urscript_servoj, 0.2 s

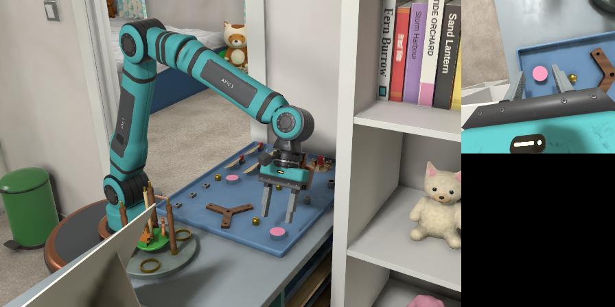R joints 10 16 94 -27 67 -90, 790 -226 848, 0 -42 -91, -100 0 0, 54. Camera 1266 -1148 1494, -49 76 -42, 85 52 -6
servoj([0.1781, 0.2784, 1.6415, -0.4688, 1.1757, -1.5738])
rq_move(130)

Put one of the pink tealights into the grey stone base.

servoj([0.1781, 0.2810, 1.6483, -0.4707, 1.1674, -1.5691])
